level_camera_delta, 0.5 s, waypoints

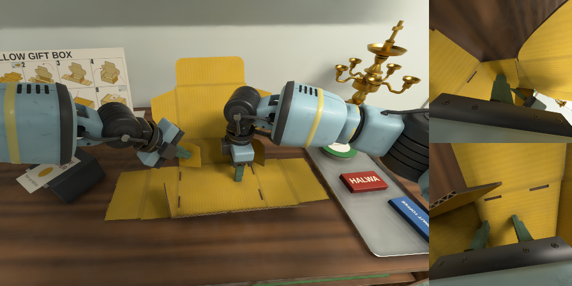R 62 414 355, 0 100 0, 12 0 -99, 49. L -81 372 375, 50 77 39, 59 -64 50, 0. Base. Head -8 41. Camera 429, 0 66 75, 100 0 0

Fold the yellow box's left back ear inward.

R500515500500500500501 L436493487488512490500 B500500500
